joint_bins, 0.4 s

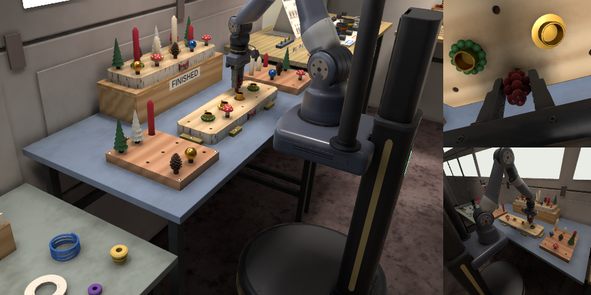R joints 17 37 100 0 43 -16, 442 -119 76, 0 0 -100, 2 100 0, 33. Torso joints 522. Base. Camera -281 1282 680, 42 -76 -49, -86 -50 4

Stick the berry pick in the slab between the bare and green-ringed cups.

128 128 127 128 128 128 116 128 128 128 128
